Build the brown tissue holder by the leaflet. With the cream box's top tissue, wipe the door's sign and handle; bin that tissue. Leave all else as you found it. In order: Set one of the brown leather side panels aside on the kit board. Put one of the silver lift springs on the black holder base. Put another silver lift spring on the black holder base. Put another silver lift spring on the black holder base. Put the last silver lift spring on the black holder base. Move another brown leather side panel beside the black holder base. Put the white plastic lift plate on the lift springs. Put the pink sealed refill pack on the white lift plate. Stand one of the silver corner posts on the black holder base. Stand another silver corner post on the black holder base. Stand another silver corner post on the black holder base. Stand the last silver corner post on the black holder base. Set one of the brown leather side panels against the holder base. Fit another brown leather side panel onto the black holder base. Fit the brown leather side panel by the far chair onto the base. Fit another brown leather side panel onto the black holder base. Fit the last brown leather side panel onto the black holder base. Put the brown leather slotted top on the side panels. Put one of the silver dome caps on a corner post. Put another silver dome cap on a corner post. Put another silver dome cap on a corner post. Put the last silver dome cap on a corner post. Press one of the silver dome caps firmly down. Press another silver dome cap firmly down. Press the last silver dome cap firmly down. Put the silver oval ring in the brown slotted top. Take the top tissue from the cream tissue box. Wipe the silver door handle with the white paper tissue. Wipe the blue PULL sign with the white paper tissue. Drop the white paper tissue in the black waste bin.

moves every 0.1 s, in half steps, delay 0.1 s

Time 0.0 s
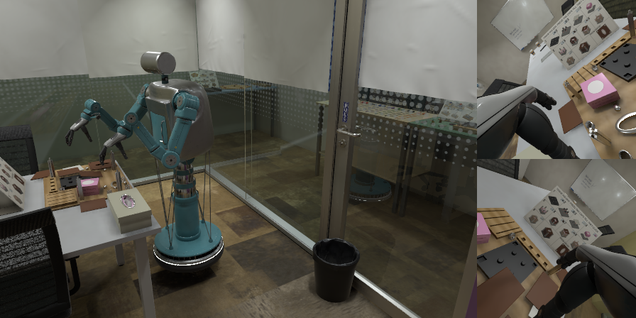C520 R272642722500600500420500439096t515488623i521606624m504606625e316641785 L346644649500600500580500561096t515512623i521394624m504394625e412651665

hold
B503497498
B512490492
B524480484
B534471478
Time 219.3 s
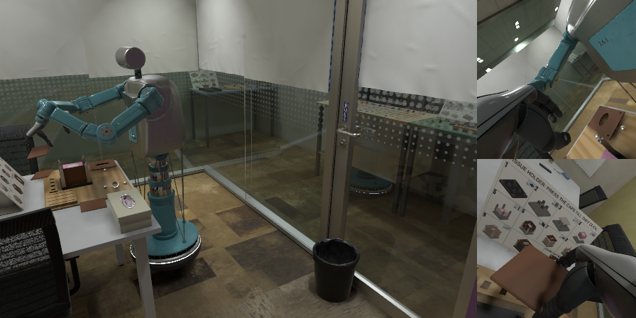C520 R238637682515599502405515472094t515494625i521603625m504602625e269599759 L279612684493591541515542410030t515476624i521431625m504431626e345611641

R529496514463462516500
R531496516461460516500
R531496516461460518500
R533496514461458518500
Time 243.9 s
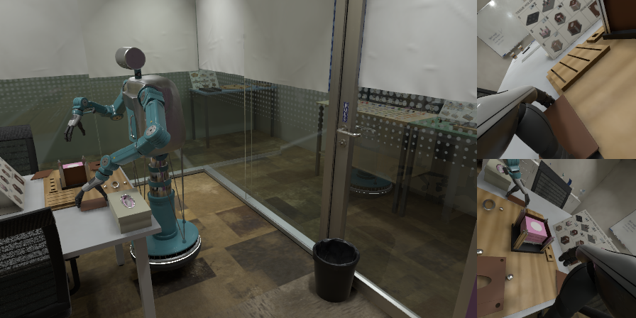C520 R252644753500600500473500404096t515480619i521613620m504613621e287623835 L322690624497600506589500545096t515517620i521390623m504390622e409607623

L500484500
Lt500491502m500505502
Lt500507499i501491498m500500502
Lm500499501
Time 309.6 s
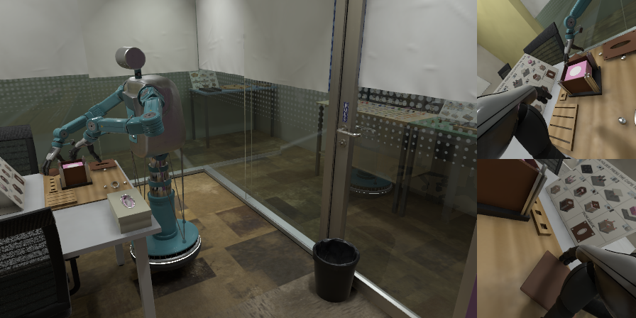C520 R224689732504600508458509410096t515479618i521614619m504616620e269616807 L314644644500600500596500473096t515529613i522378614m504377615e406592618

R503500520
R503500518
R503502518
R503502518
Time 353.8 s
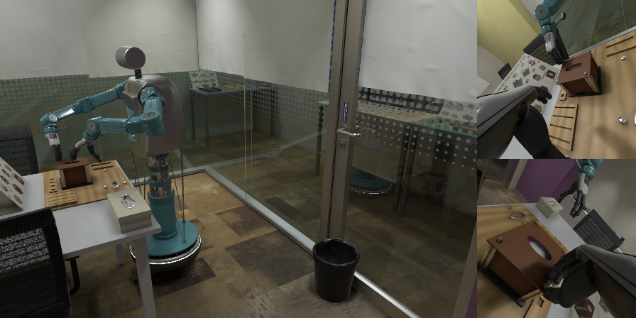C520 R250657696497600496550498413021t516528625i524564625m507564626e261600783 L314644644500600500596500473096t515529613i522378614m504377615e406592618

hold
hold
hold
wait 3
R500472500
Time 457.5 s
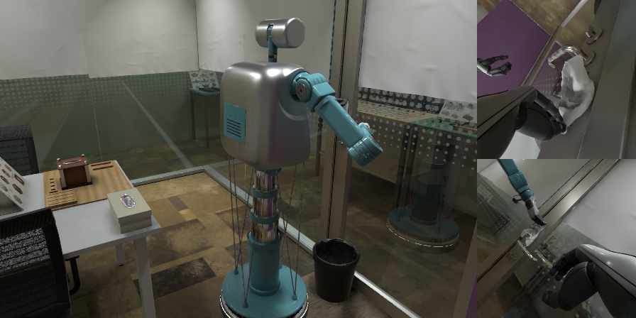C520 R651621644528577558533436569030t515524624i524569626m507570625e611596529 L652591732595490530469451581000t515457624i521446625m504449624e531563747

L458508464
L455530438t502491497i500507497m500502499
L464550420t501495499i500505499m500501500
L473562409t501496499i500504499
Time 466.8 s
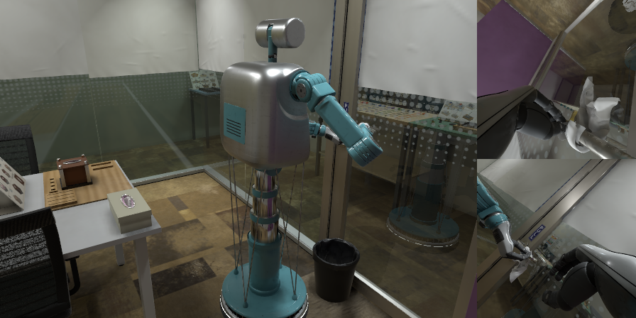C520 R651621644528577558533436569030t515524624i524569626m507570625e611596529 L652632698595489530468450581000t514458624i521448625m504450625e535601725

hold
hold
hold
hold
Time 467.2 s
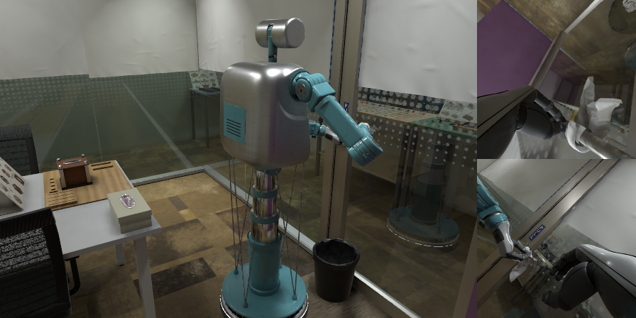C520 R651621644528577558533436569030t515524624i524569626m507570625e611596529 L652632698595489530468450581000t514458624i521448625m504450625e535601725

hold
L500500496506500504500e515476517
L494502492514496507500
L494504494527494513500t502489496i499508497
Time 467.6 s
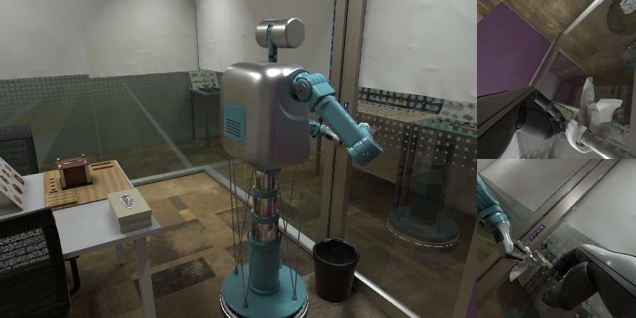C520 R651622644528577558533436569030t515524624i524569626m507570625e611597529 L652631697595490530469447579000t514458624i521448625m504450625e536599726

L496506498535492518500t502493498i499505499m500502499
L500506500543490522500
L500508500547488523500t502492498i499506498
L500508498547488525500t502490496m501503498
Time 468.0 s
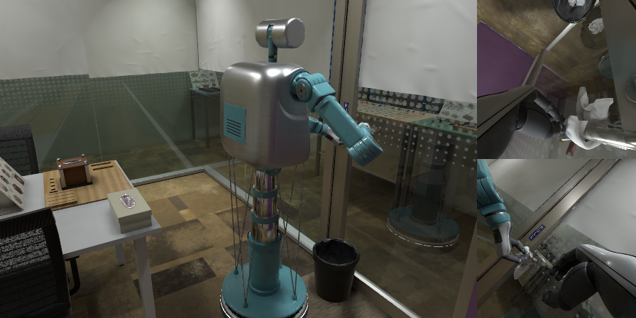C520 R651621644528577558533436569030t515524624i524569626m507570625e611597529 L651633697593493535473421556000t514458624i521448626m504449625e550583730

L500508498545488526500t502488496i499507497m501504498
L500506498541490522500t503487496i499508497
L502504498533490516500t503486495i499509496m500505498
L508500502523494511500
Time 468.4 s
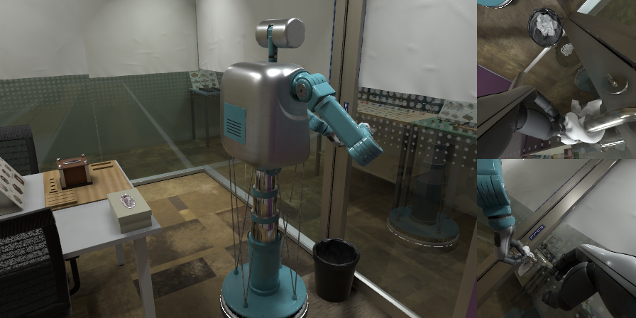C520 R651622644528577558533436569030t515524624i524569626m507570625e611597529 L651635697592496540483406530000t513458624i521448626m504449625e558578726

L512498505510496507500t503488496i500508497m500505498
Lt503492497i500505498m500503498
L504498504500498500500t503493498
Lt502491497i499505498
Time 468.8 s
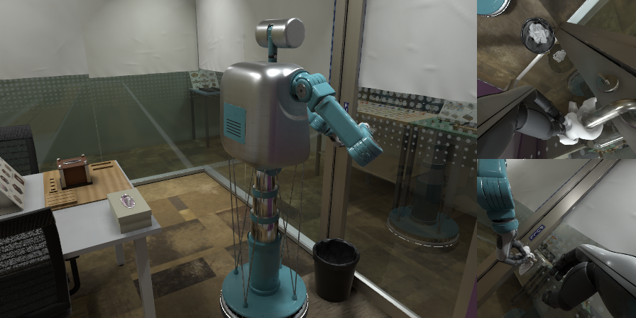C520 R651621644528577558533436569030t515524624i524569626m507570625e611597529 L652634697591497542486403522000t513458624i521448625m504449625e562576723

Lt503490497i499506498m501504499
Lt503489496i499507497m501505498
Lt503488496i499508497
Lt503487496i499508497
Lt503486495m500505497
Li499509496
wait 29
L493500524
L480500545e476486531
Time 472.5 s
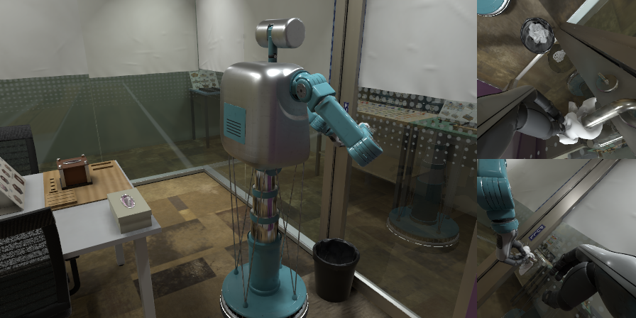C520 R651621644528577558533436569030t515524624i524569626m507570625e611597529 L652634697591497542486403522000t513457624i521448625m504449625e563576723

L473498558i499509497
L473498558
L473498558
L471498558
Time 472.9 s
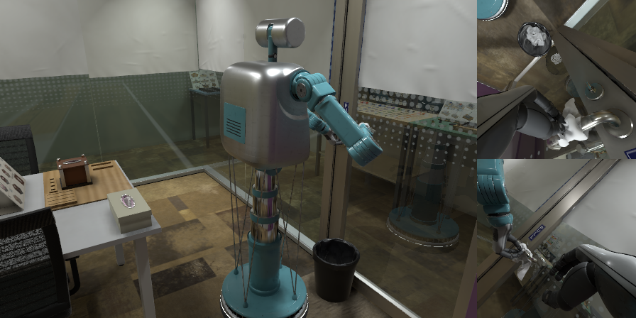C520 R651621644528577558533436569030t515524624i524569626m507570625e611596529 L647634707591497542486403522000t513457624i521449625m504449625e556574730

L473498556
L477500547
L497500512
L519500473
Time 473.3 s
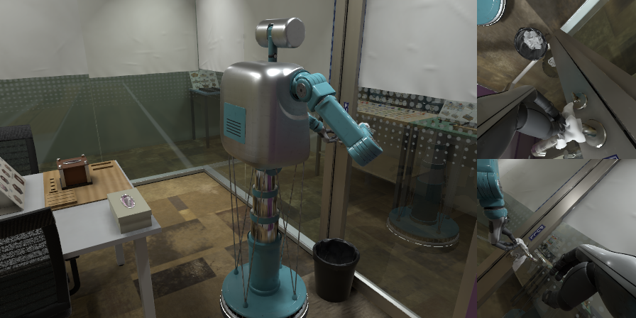C520 R651621644528577558533436569030t515524624i524569626m507570625e611596529 L640634718591497542486403522000t513457624i521449626m504449625e548572736

L531498450
L535498444
L535498446e544504464
L535498446
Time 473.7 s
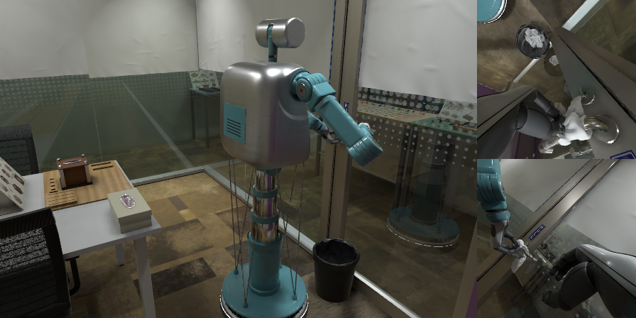C520 R651621644528577558533436569030t515524624i524569626m507570625e611596529 L646635708591497542486403522000t513457624i521449626m504448625e557574729

L533498448
L530498454
L510498491
L488498531
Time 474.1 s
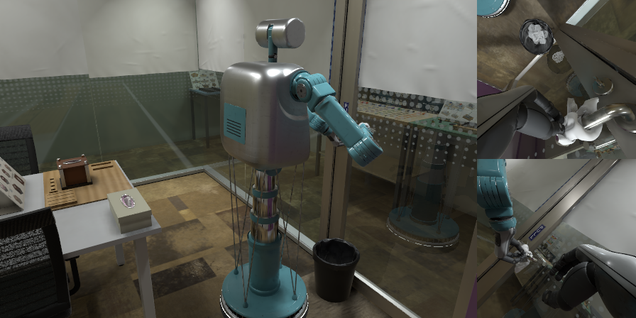C520 R651621644528577558533436569030t515524624i524569626m507570625e611597529 L651634698591497542486403522000t513457624i521449626m504448626e562575724

L475498553
L471500558
L471500558
L471498558
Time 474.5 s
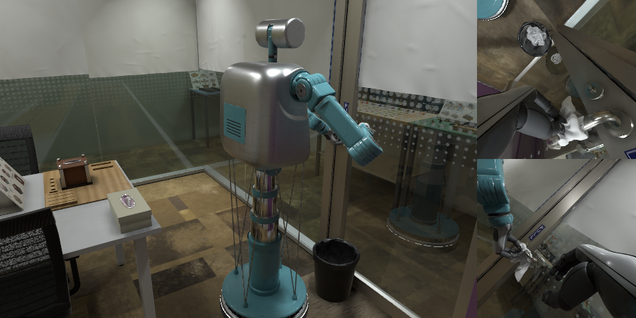C520 R651621644528577558533436569030t515524624i524569626m507570625e611597529 L647634707591497542486403522000t513457624i521449626m504448625e556574730

L473498556
L477500547
L497500512
L519500473e525500483
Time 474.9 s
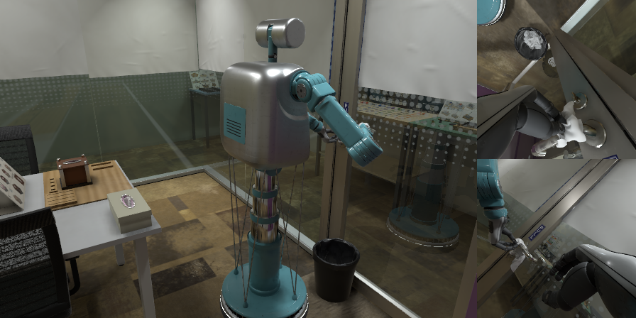C520 R651621644528577558533436569030t515524624i524569626m507570625e611597529 L641634718591497542486403522000t513457624i521449626m504448626e548572736

L531498450
L535498444
L535498446500500500500
L535500446
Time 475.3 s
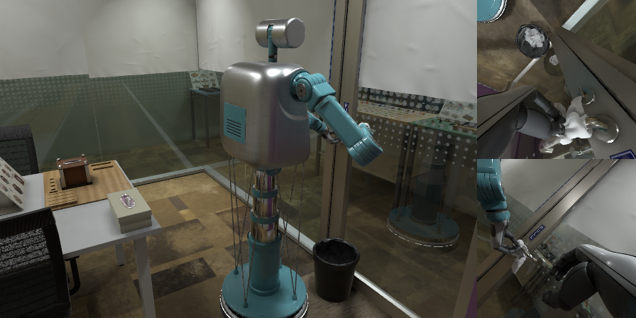C520 R651621644528577558533436569030t515524624i524569626m507570625e611597529 L646634708591497542486403522000t513457624i521449625m504448626e557574730

L533500448
L530498454
L509498489
L488498529
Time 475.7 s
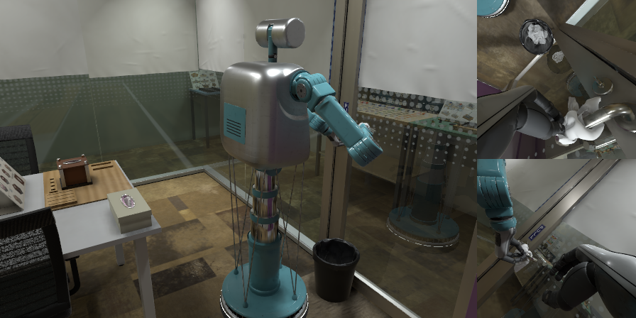C520 R651621644528577558533436569030t515524624i524569626m507570625e611597529 L651634698591497542486403522000t513457624i521449625m504448626e562575724

L475500553
L471500560
L471500558e464484538
L471500558
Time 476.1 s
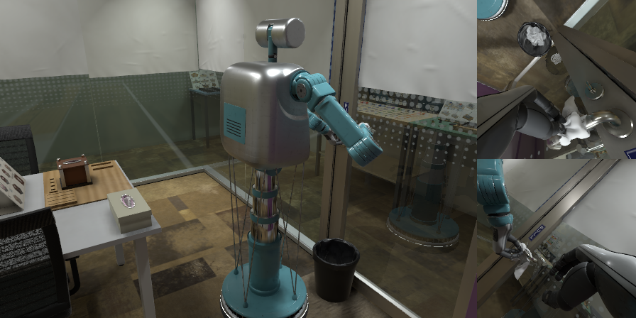C520 R651621644528577558533436569030t515524624i524569626m507570625e611596529 L646634708591497542486403522000t513457624i521449625m504448626e554573732

L473498556
L477500547
L497500512
L519500473
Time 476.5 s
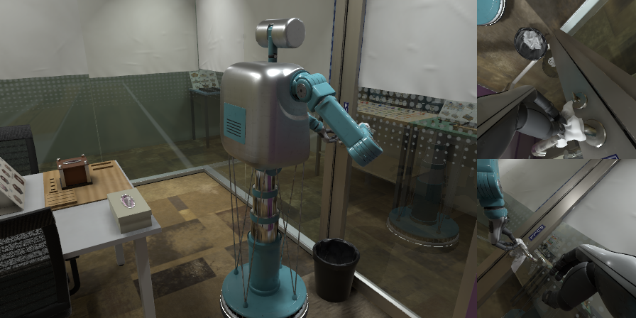C520 R651621644528577558533436569030t515524624i524569626m507570625e611596529 L640634718591497542486403522000t513457624i521449625m504448626e549572736

L531498450
L535498444
L535500446
L535500446
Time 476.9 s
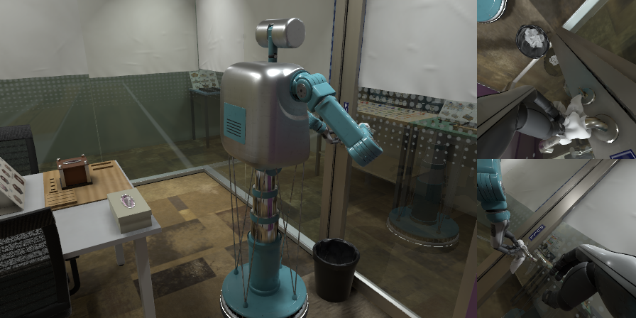C520 R651621644528577558533436569030t515524624i524569626m507570625e611596529 L646634708591497542486403522000t513457624i521449626m504448626e556574730

L533498448
L531498452e536502462
L522498469
hold
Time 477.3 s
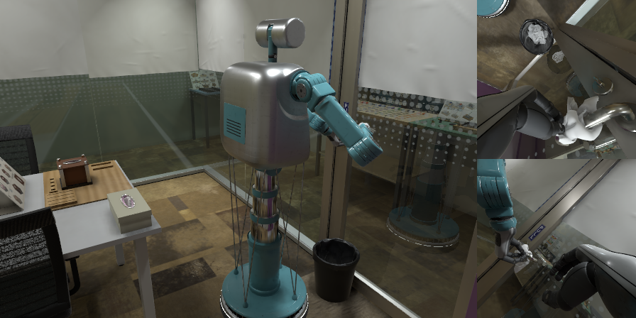C520 R651621644528577558533436569030t515524624i524569626m507570625e611597529 L651634699591497542486403522000t513457624i521449626m504448626e562575724

hold
hold
hold
hold
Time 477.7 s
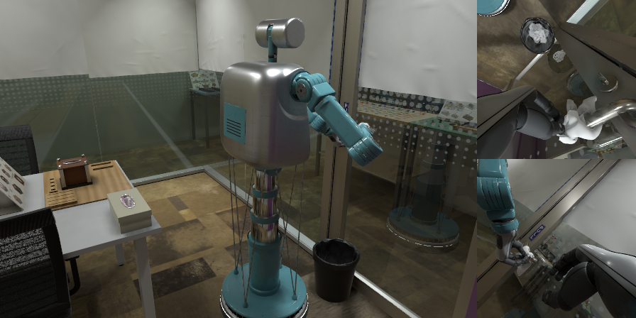C520 R651621644528577558533436569030t515524624i524569626m507570625e611597529 L652634697591497542486403522000t513457624i521449626m504448626e563575722

hold
hold
hold
hold
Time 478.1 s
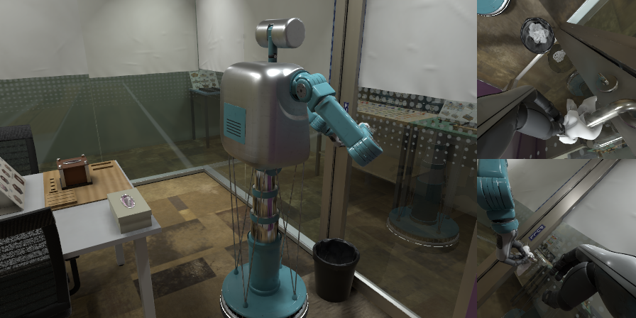C520 R651621644528577558533436569030t515524624i524569626m507570625e611597529 L652634697591497542486403522000t513457624i521449626m504448626e563575722

hold
hold
hold
L502502502
L496514504
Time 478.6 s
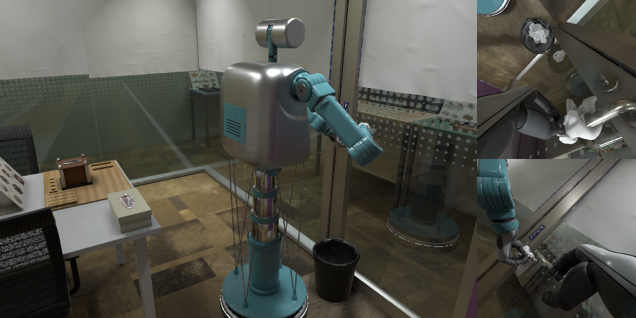C520 R651621644528577558533436569030t515524624i524569626m507570625e611597529 L652634697591497542486403522000t513457624i521449626m504448626e563575722

L492528508
L495536514t503489496i499507497m501506498
L503532522t503493498i500504498m501505498
L515522525t503494498m501504498
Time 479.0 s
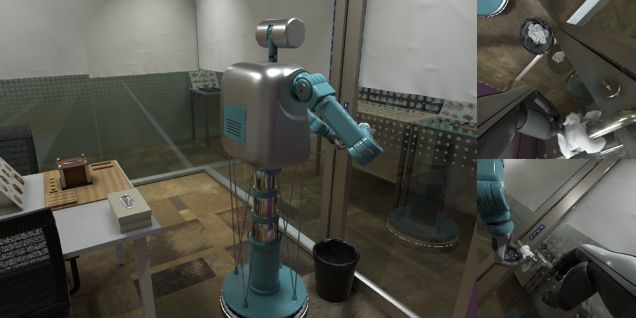C520 R651622644528577558533436569030t515524624i524569626m507570625e611597529 L651639699591497542486403522000t513457624i521449625m504448626e562578722

L526508527
L525496521i499504499m500504498
L517490515
L508492508
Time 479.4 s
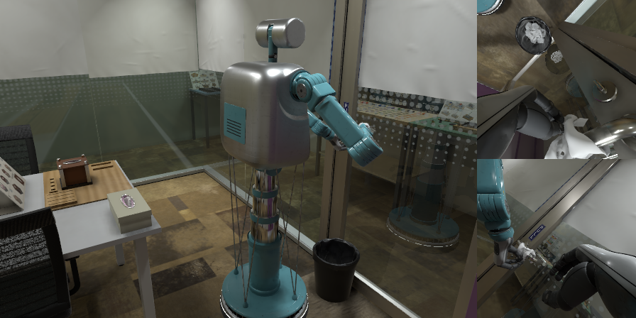C520 R651622644528577558533436569030t515524624i524569626m507570625e611597529 L655642704591497542486403522000t513457624i522449625m504447626e562579721

hold
hold
L500500500
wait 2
L500498500
hold
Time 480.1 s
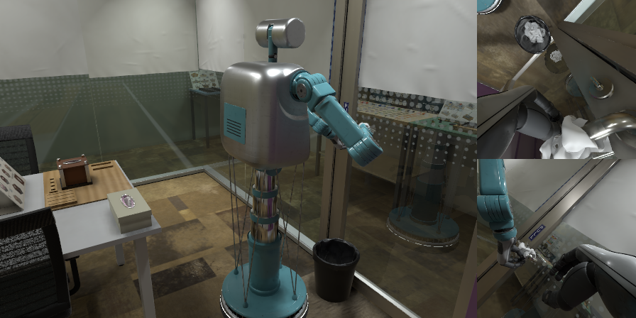C520 R651622644528577558533436569030t515524624i524569626m507570625e611597529 L657641705591497542486403522000t513458624i521449625m504448626e562578721

L500498500
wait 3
L500498500
L500496500
hold
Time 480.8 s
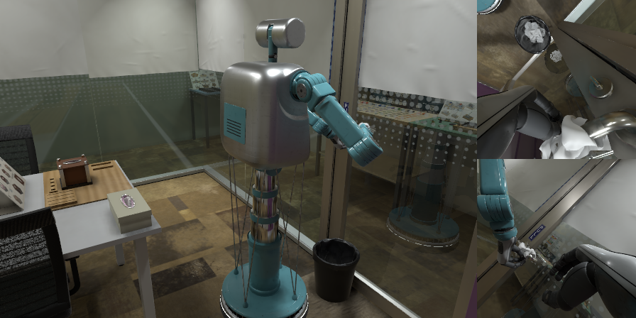C520 R651622644528577558533436569030t515524624i524569626m507570625e611597529 L657640705591497542486403522000t513458624i521449625m504448626e562578722

hold
hold
L500498500
L500496500
hold
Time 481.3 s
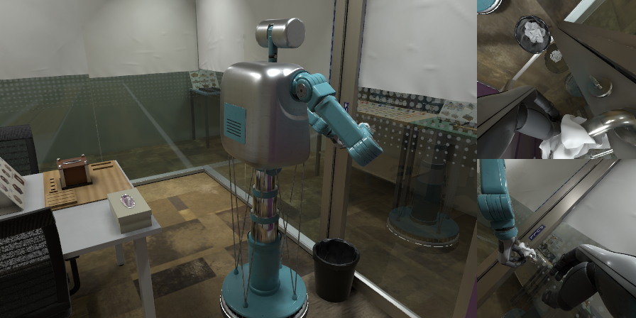C520 R651622644528577558533436569030t515524624i524569626m507570625e611597529 L657639705591497542486403522000t513458624i521449625m504448626e562577722

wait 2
L502498500t503492498i500504498
Lt503491497i499505498m501505498
Lt503490497i499506498
Lt502494498i499504498m500504498
Lt503493498i500505498m500505498
L500498502t503491497i500506498
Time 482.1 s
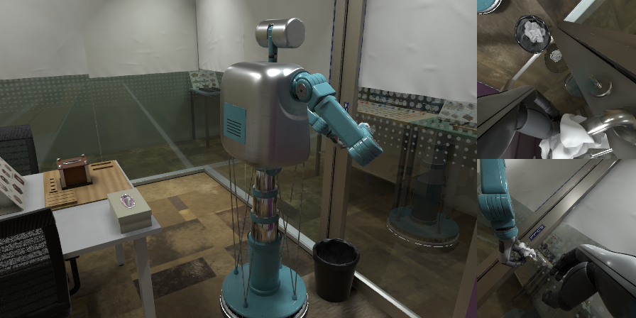C520 R651621644528577558533436569030t515524624i524569626m507570625e611597529 L657639705591497542486403522000t513457624i521448625m504447626e562577722

L498498504t503490496i499507497
L489498523t503489496i499508497m501506497
L478498541t503487496
L471498554t503487495i499509496m500507497
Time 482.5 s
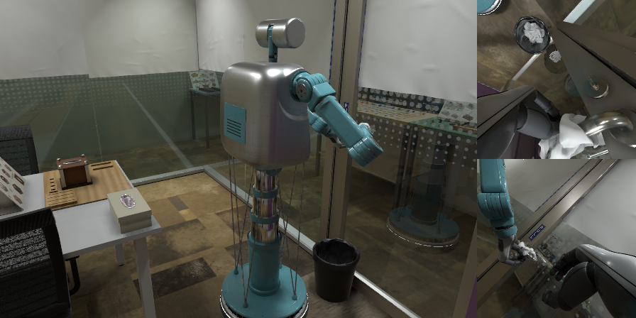C520 R651622644528577558533436569030t515524624i524569626m507570625e611597529 L654639709591497542486403522000t513457624i522449626m504448626e560577725

L469500556
L471500554
L474498543m501506497e473486527
L495498510
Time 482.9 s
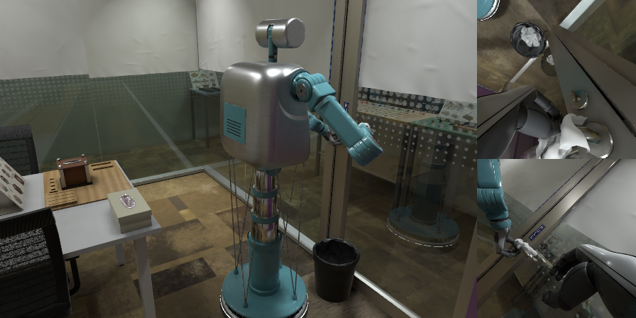C520 R651621644528577558533436569030t515524624i524569626m507570625e611596529 L649639719591497542486403522000t513456624i522448625m503449626e554575731

L518500471
L531500448
L533500444
L531500446
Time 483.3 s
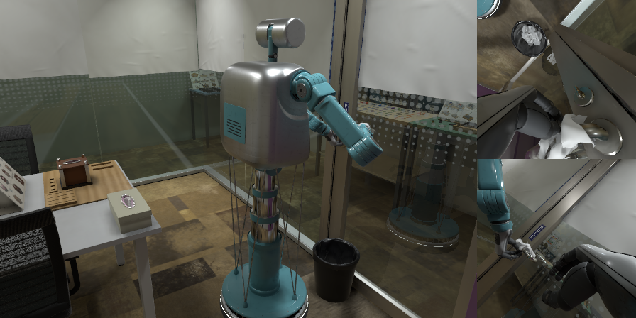C520 R651622644528577558534436569030t515524624i524569626m507570625e611596529 L653639712591496542486403522000t514456624i522448625m504449626e558576727

L529498448
L529498448
L526498455
L506500492
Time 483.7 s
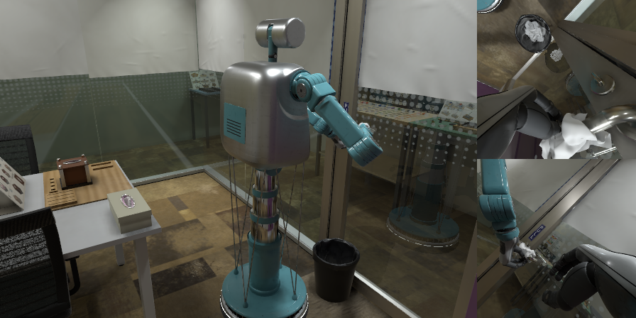C520 R651622644528577558533436569030t515524624i524569626m507570625e611596529 L658639703591496542486404522000t514456624i522448625m504448626e563577721

L484500531
L471500554
L469498556e470486542
L471498554e470484540
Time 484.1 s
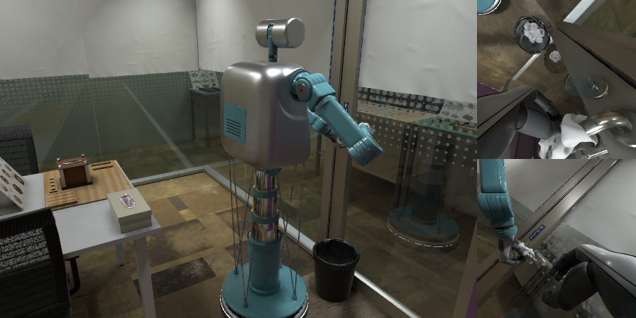C520 R651622644528577558533436569030t515524624i524569626m507570625e611596529 L654639710591497542486403522000t514456624i522448625m504448626e560576725

L471498552e468488536
L471500554e466490534
L474500545
L497500510
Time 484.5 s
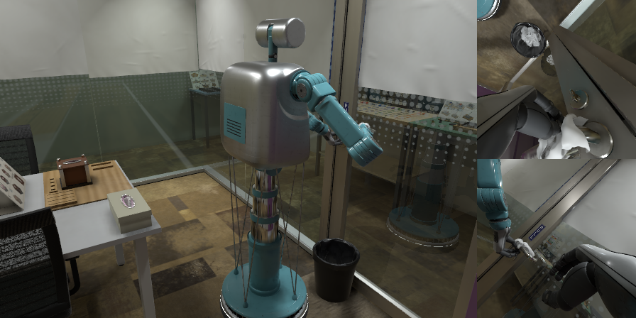C520 R651622644528577558533436569030t515524624i524569626m507570625e611596529 L648639720591496542486403522000t514456624i522448625m504448626e553574732

L518500469
L529500448
L531498446
L531498446
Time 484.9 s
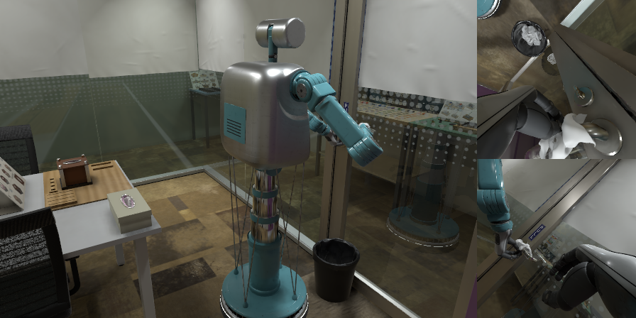C520 R651622644528577558534436569030t515524624i524569626m507570625e611596529 L652639714591497542486403522000t514456624i522448625m504448626e556575729

L531500446
L531500446
L526498455
L504498492
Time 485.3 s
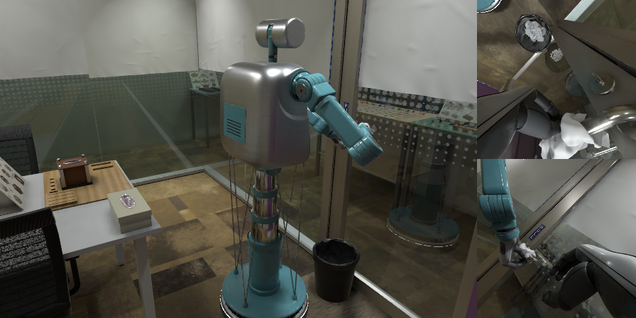C520 R651622644528577558534436569030t515524624i524569626m507570625e611596529 L658639702591496542486404522000t514456624i522448625m504448626e563577721

L482498531
L471500554
L471500556e470486540
L471500554e470484538
